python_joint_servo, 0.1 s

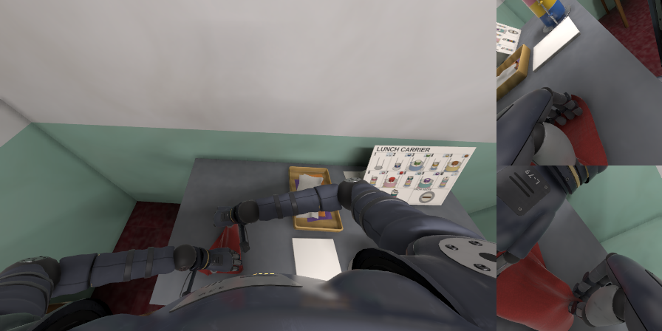R joints 43 24 -97 102 24 -44 10, 343 48 73, 19 -7 -98, 13 99 -5, 0, tips 14 38 125, 20 53 126, 4 50 126, -12 47 122, -27 49 110. L joints 30 44 -101 108 41 -25 -23, 189 69 14, 0 -2 -100, 13 99 -2, 81, tips 15 7 123, 21 -88 126, 4 -90 125, -13 -88 122, -28 -90 109. Torso joints 864. Base. Head -9 54. Camera 122 -11 785, 58 -9 -81, -15 -99 0
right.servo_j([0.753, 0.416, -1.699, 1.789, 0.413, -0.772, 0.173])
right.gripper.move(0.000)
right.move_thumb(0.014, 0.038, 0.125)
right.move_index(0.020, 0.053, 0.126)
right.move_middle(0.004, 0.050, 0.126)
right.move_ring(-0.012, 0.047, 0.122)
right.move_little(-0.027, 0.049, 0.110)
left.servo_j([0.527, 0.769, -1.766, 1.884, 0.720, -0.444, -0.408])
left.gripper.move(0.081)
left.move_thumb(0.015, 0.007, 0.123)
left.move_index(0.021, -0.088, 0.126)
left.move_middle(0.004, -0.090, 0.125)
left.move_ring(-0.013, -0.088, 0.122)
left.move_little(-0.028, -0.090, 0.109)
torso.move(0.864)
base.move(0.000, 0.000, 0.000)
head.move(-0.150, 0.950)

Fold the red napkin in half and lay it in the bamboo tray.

right.servo_j([0.753, 0.404, -1.698, 1.772, 0.417, -0.768, 0.170])
right.move_thumb(0.017, 0.059, 0.117)
right.move_index(0.020, 0.041, 0.122)
right.move_middle(0.005, 0.044, 0.123)
left.servo_j([0.534, 0.776, -1.773, 1.877, 0.729, -0.439, -0.416])
left.gripper.move(0.067)
left.move_thumb(0.014, -0.003, 0.125)
left.move_index(0.021, -0.098, 0.125)
left.move_middle(0.004, -0.096, 0.125)
left.move_ring(-0.013, -0.096, 0.122)
left.move_little(-0.027, -0.096, 0.107)
head.move(-0.150, 0.947)
